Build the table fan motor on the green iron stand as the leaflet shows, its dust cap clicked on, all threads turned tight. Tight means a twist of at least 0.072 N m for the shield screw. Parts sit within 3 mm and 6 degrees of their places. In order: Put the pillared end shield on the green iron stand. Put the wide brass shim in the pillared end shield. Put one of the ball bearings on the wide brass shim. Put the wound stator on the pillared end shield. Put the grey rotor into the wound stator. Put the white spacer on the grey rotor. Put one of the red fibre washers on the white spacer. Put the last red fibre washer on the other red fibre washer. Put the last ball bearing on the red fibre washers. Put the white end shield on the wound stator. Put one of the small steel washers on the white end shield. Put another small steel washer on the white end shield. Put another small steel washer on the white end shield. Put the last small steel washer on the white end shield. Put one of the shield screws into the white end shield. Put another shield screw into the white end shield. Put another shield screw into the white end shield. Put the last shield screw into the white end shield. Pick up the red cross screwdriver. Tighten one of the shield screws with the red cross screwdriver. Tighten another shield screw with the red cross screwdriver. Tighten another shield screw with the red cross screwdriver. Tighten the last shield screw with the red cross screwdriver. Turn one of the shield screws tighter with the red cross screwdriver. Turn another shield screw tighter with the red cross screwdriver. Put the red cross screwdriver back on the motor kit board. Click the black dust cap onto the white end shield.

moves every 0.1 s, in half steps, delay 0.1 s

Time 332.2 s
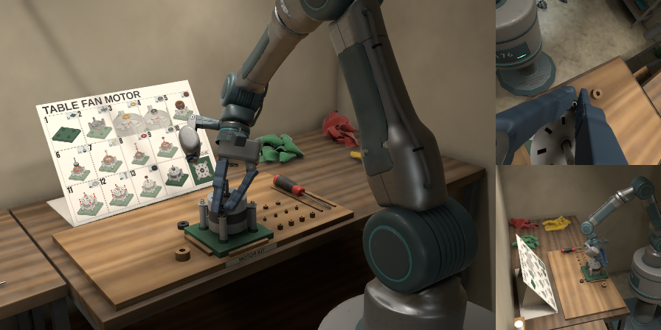C521 R482624500481581445402487515007e535513471

hold
R501496497
R501490497
R499490498
hold
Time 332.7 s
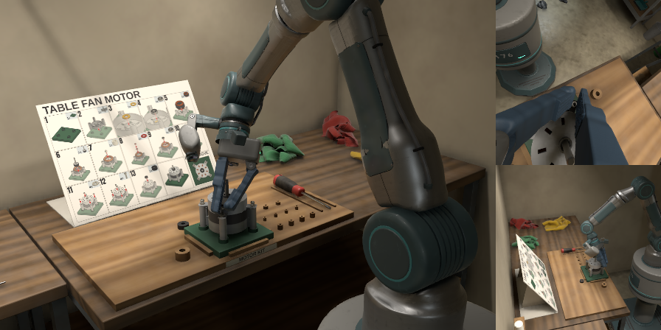C521 R482623499481582445402487515007e535513471

hold
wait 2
R500500500
R500502500
R502504499
R501504497
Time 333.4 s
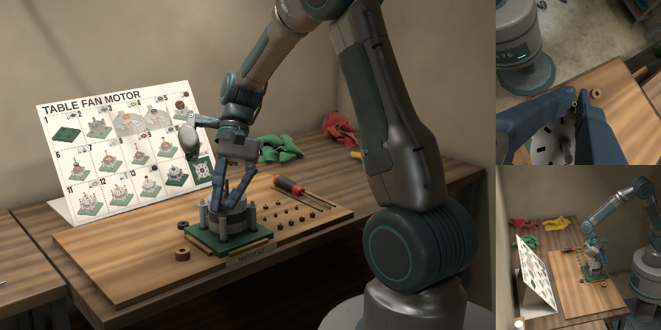C521 R481623500481582445402487515007e535513471

hold
R499502498
hold
hold
hold
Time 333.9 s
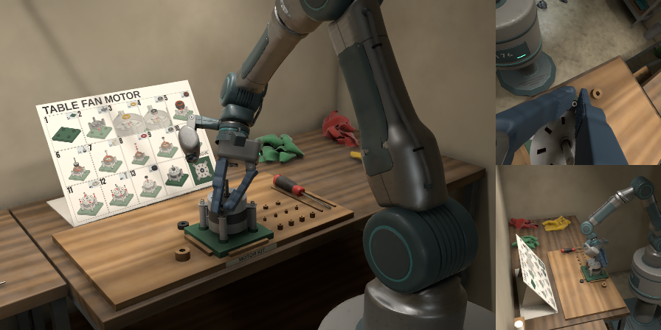C521 R481624500481582445402488515007e535513471

hold
R499502498
hold
hold
R499500498500500500506
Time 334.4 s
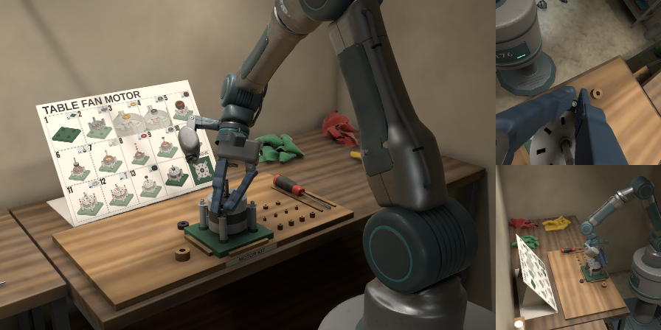C521 R481624500481582445402488515007e535513471

hold
hold
hold
hold
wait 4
R501484497
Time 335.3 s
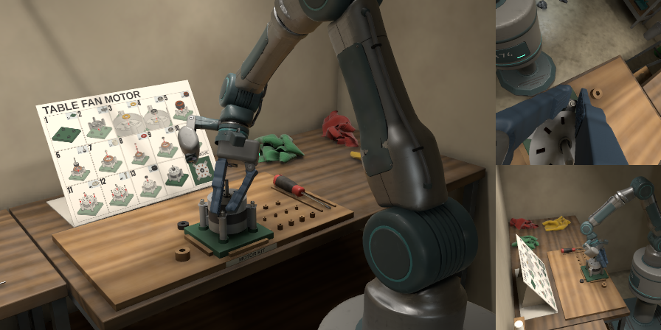C521 R481624500481582445402488515013e535513471

R502464499500500500537
R503436503502498499500
R508418512504496499500
R518412534508490499500
R528422560512484498500
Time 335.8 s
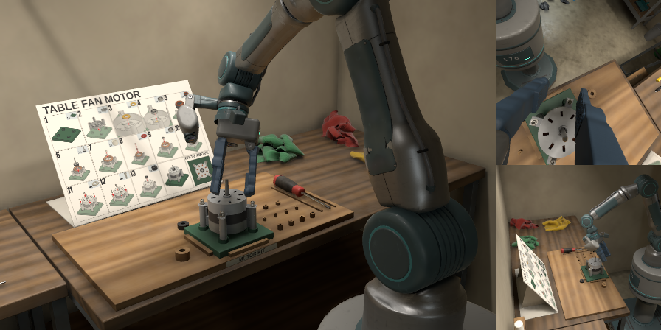C521 R482611501483583447402488513050e537511467

R537450585518478496500
R541476598521474494500
R545502603523472494500
R546518605524472496500
R545532603523472498500
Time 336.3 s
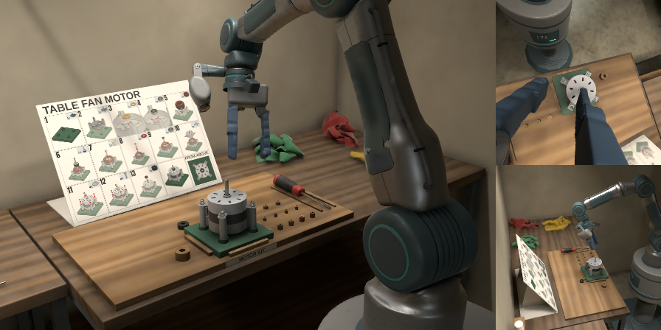C521 R493604527496592460401491489050e538513473

R545538601523472498500
R542544600523474498500
R540548598523474500500
R541552596524474502500
R540554594524474502500
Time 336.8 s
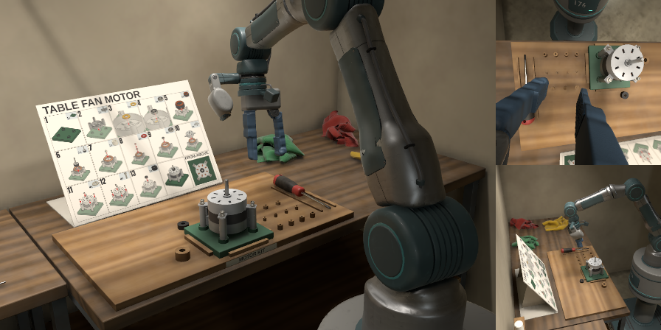C521 R502613549503597476406495468050e537518482

R538556595523476505500
R536560593523476505500
R536560587521476505500
R532558578518478504500
R524550561517484505500
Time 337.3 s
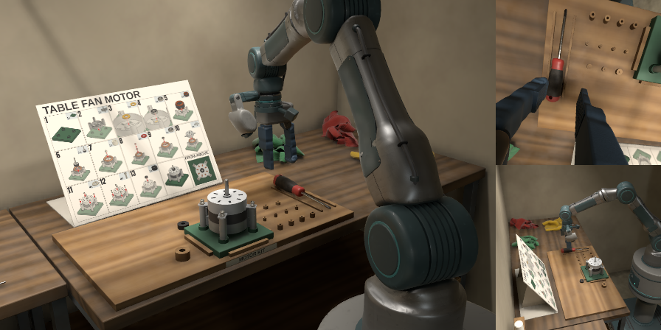C521 R511628572502600493415498448050e538525492

R516540543511488502500
R507522521507494502500
hold
R499498498
hold
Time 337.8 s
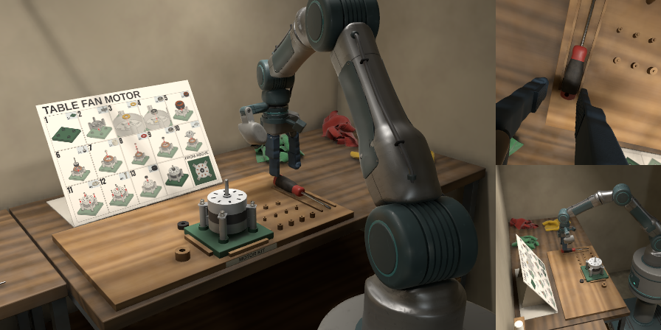C521 R514635580500600500418500442050e540529498

hold
hold
hold
R499498496
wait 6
R501516497500498500494
R501532497
R501538497
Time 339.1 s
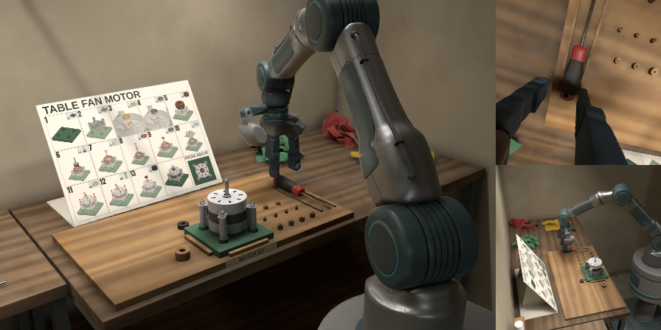C521 R514637580500600500419500442050e539529498

R499526498503500501500
R501516497
R501510497
hold
hold
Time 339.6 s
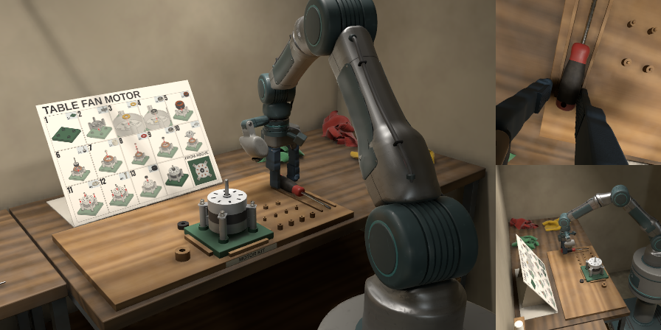C521 R514643580500600500419500442044e539531500

hold
R499498498
hold
R499498498500500500478
hold
hold
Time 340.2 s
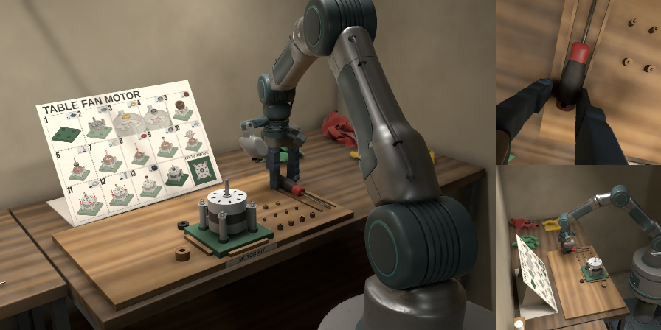C521 R514643580500600500419500442032e539531500

hold
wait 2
R499488496
R494470496
R476454492505500502500
R443448484511498507500
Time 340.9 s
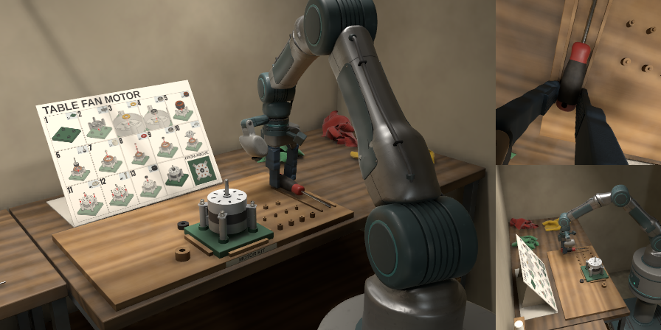C521 R514641580500600501419500442032e539531499

R413448478517498511500
R398446475520498514500
R391448475521500516500
R389450474521500516500
R389452474521498516500
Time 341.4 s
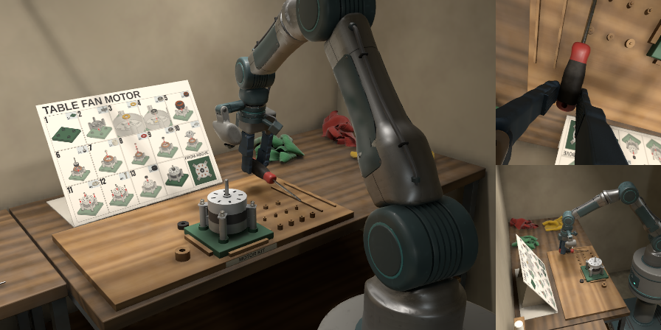C521 R490628575489598516419501441032e533521485

R389456474521498516500
R389458474521498518500
R386464473521498518500
R393476475521498516500
R405494479518500515500
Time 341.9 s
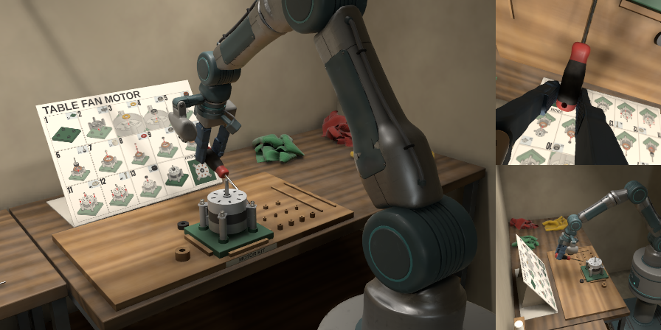C521 R462618568476591533420501440032e527518476

R433512486512500510500
R468524493506500506500
R495522493
R510512492
R513496489
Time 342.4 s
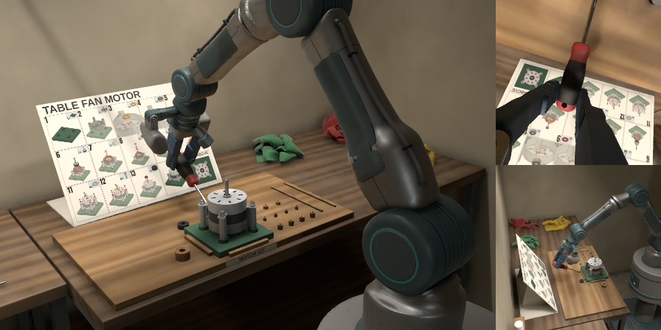C521 R450622566470587540420500440032e523519475

R512490487497500497500
R513480483494500494500
R518474479488500491500
R522468473486500490500
R526464467485498488500
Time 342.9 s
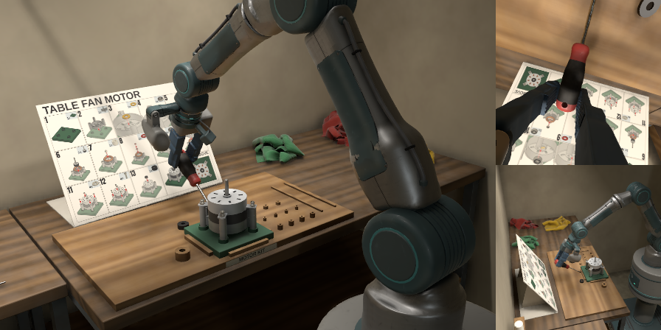C521 R452619563472588538420500440032e525517473

R530462464485498486500
R533464461482500485500
R534466458482500485500
R535468456483500487500
R536470451483500487500
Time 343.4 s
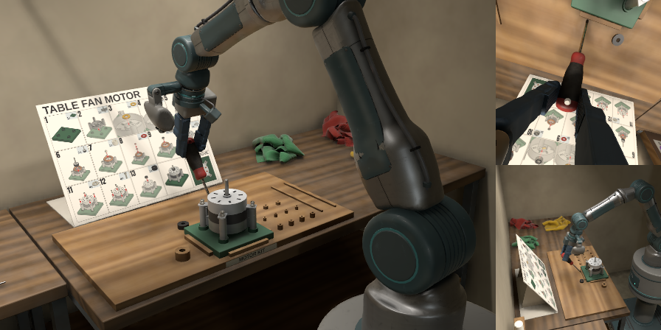C521 R459610555482595525420500440032e528515470

R536474451483500487500
R534478454483500487500
R535480456483500487500
R534484458483500489500
R530488459485500488500
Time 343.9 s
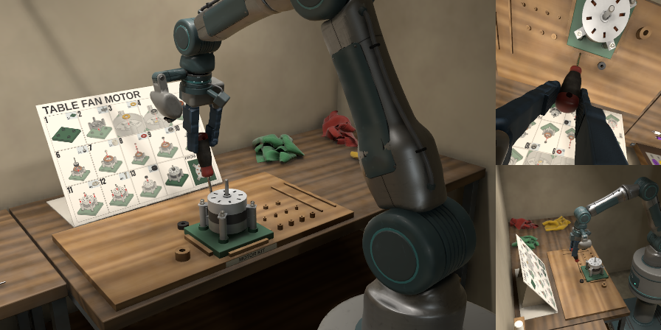C521 R467604543492599512420500440032e531512466

R526492465486502490500
R521494471488502490500
R518496479491500493500
R512496485494500494500
R507498491
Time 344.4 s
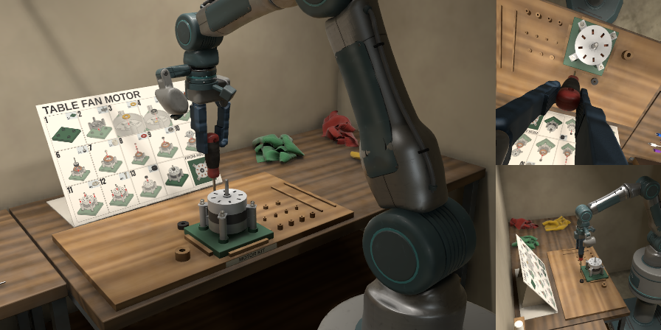C521 R473603535499600501420500440031e533511464

R504498494
R503498497
hold
hold
hold
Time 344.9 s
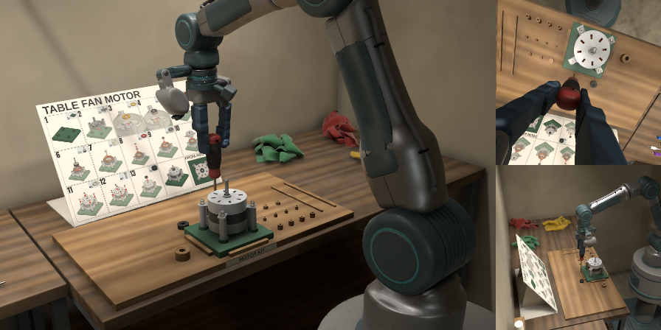C521 R474603534500600500420501440031e533511464

hold
R504498499
hold
R504496499
R504496499
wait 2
R504480499500492500500
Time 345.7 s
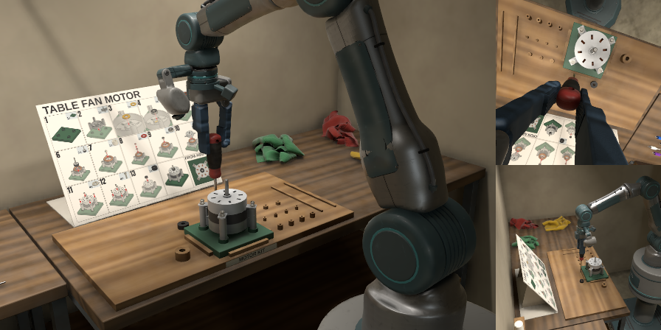C521 R474603535500600500420501440031e533511464

R508464497500478500500
R513456495500446500500
R519462493500416500500
R521464494499400498500
R523466494499398498500
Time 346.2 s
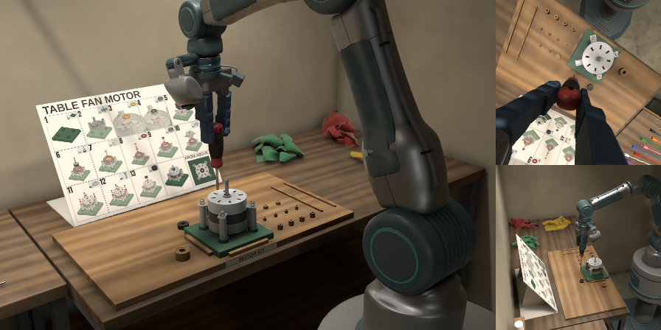C521 R476596534500600500445500417031e535509462

R523468494499396498500
R523468494500396500500
R523468494500396500500
R523470494500398500500
R523470494501398497500
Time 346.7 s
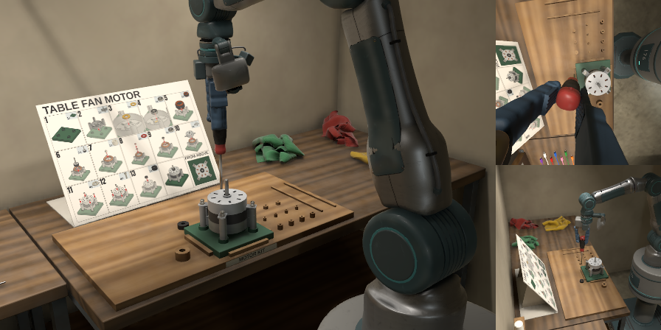C521 R482588533500600500531500405031e539507458

R523470492501396497500
R521472493502396499500
R523472494500396500500
R523474494499396498500
R523476494499400498500
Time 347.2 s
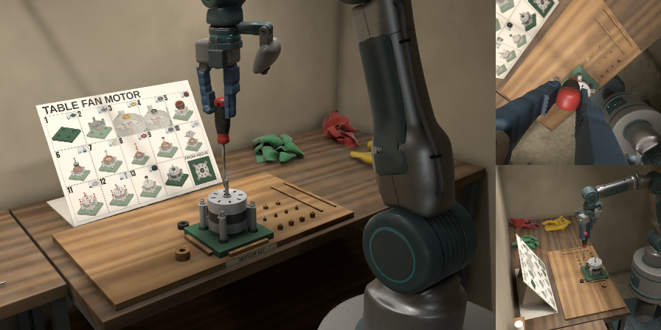C521 R487582532500600501594500466031e543506455

R519486493500412500500
R517496494500428500500
R509502497500456500500
hold
hold
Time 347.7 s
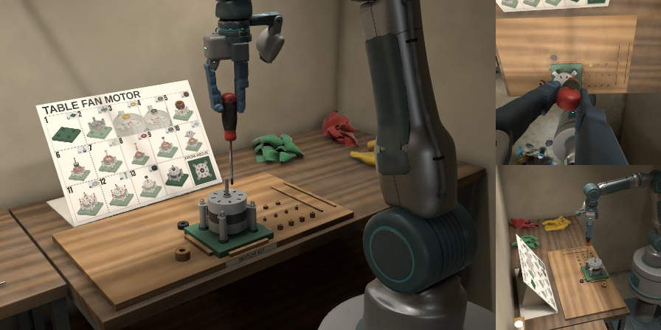C521 R491579531500600500594500533031e545505453

R501496497
hold
hold
R502498499500498500500
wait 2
R501496497
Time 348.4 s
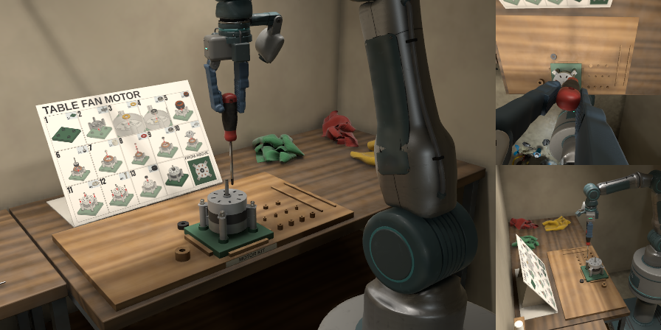C521 R491579531500600500594500535031e545505453

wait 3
R499508498
R497518499
R497522499
R499518498500508500500
R504508492498550501500
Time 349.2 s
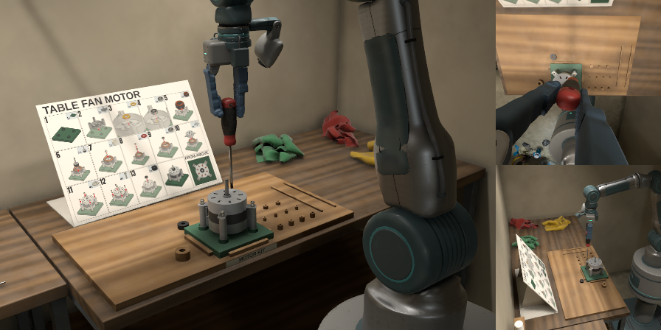C521 R491582531501600500594500535031e545505453

R503502486498594501500
R500502481498620501500
R495502481498626501500
R491502482498628501500
R488502485496628501500
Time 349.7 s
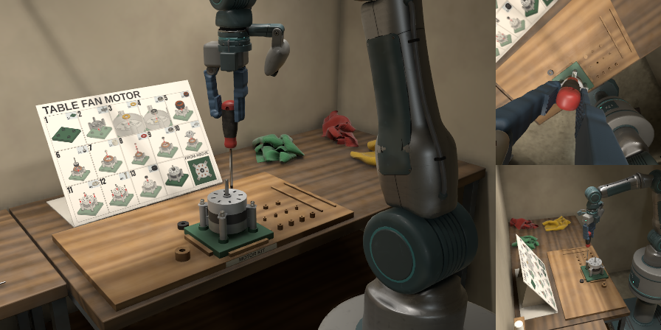C521 R491583528500600500592500461031e546504452

R487502488497628503500
R486502490497628503500
R483502495499626503500
R483502500499626503500
R484502504499628504500
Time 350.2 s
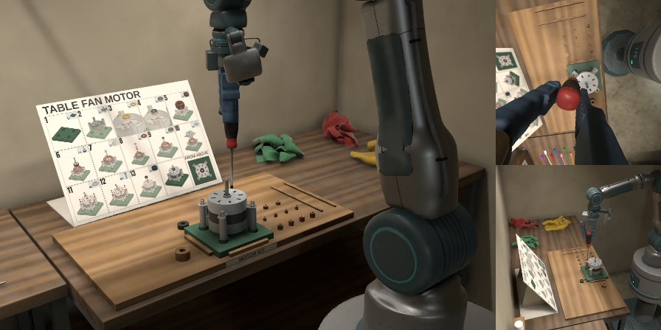C521 R487583526499600500496500400031e545505451

R486502507499628504500
R489502510499628504500
R490502514499626504500
R495502515501626504500
R497502516501628504500
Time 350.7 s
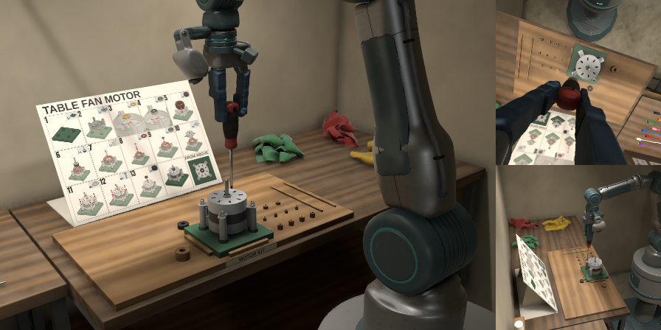C521 R484583528499600501409499458031e542506454

R502502516501628502500
R505502515501628502500
R511502513501628502500
R514502510503628501500
R516502509501626502500
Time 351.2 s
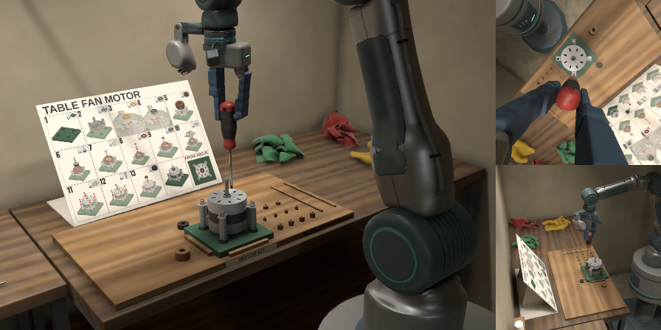C521 R484583532500600501422499562031e542506456

R517502507500626500500
R518502502500628500500
R518502498500628500500
R519502493500628500500
R516502492500620500500
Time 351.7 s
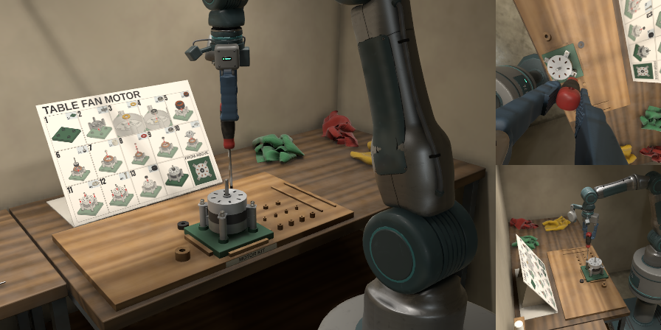C521 R488583533500600501509499600031e543506456

R510502492499578498500
R505502496499532498500
hold
hold
R503494497
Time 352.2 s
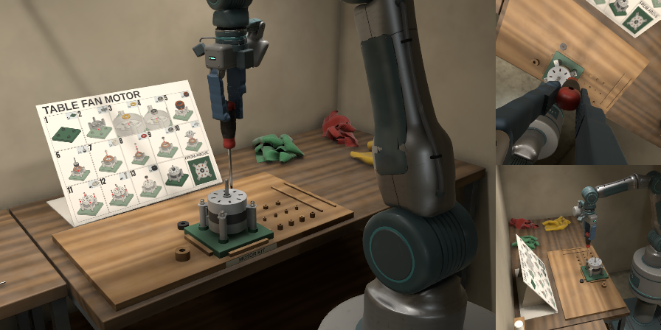C521 R490583533501600500561499579031e543506455

R503488497499494498500
R497486499501452497500
R490490501502406499500
R484494502500380500500
R485496499500376500500
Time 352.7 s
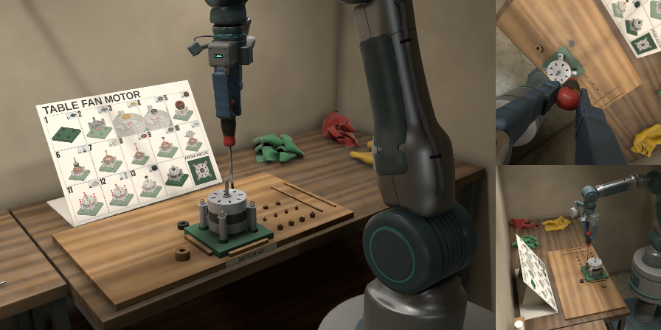C521 R488582533501600501523498597031e543506455

R485496495500374500500
R486496490502374499500
R489496487500374500500
R491498486500376500500
R495498485500376500500
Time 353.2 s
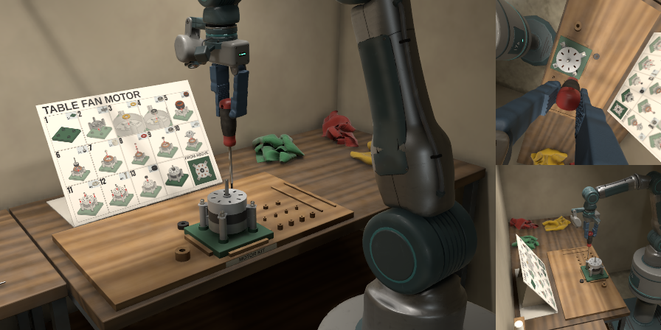C521 R485581531500600502424499565031e542506455

R498498482500374500500
R502496482500374500500
R505496483500374500500
R507498485501374497500
R510498486501374497500
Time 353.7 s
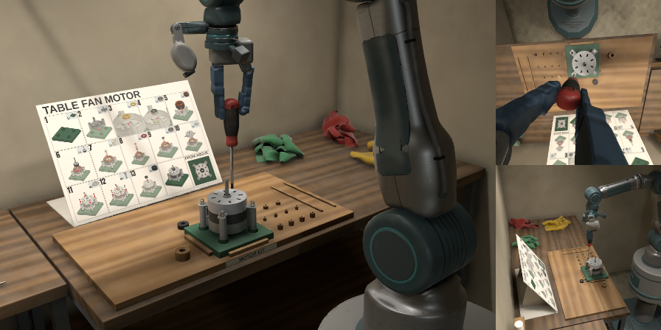C521 R484581528498600501407498462031e544505452

R513498489499374498500
R516498492499374498500
R518498496500374500500
R518496498502374499500
R518496502502374499500
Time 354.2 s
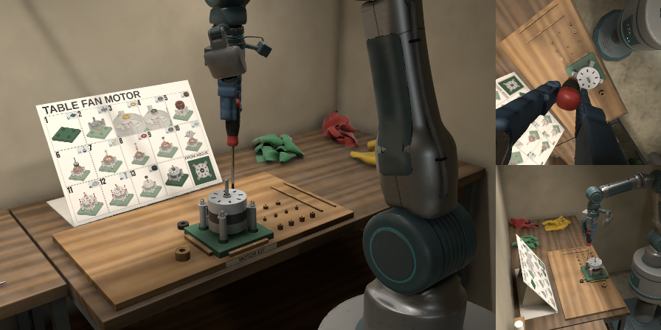C521 R488582526498600499492499400031e545504451

R515498505501374497500
R513498508501374497500
R510498511501374497500
R508496512502374499500
R505498515502374499500
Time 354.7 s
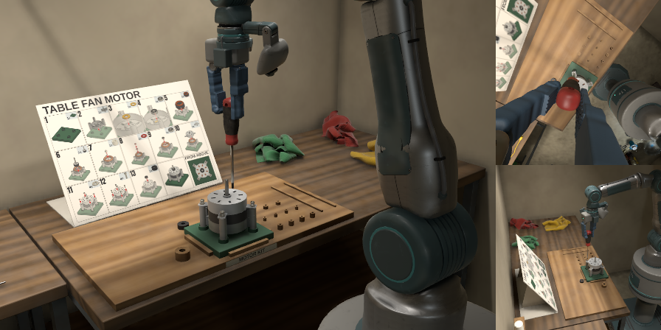C521 R491582528500600498585499448031e546505452

R501498515502374499500
R498498513502382499500
R498496507502422499500
R501496502
hold
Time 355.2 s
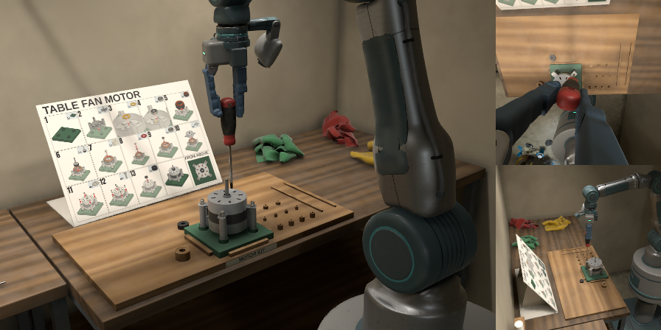C521 R491582531501600500594499533031e544505454

R501498497501500502500
hold
hold
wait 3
R502500499
R502502499498498501500
